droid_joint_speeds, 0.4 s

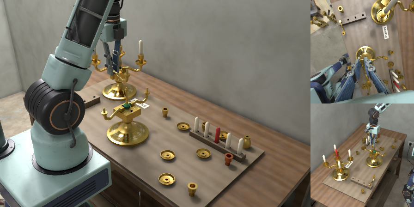R joints 6 30 53 103 -27 59 -33, 420 276 1092, 1 3 -100, 100 0 1, 15. Torso joints 441. Base. Camera -275 -616 1613, 62 60 -51, 70 -71 1

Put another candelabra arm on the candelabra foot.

[0.38, -0.08, -0.04, 0.25, 0.02, -0.18, -0.33, 0.96, 0.000, 0.000, 0.000, 0.000]
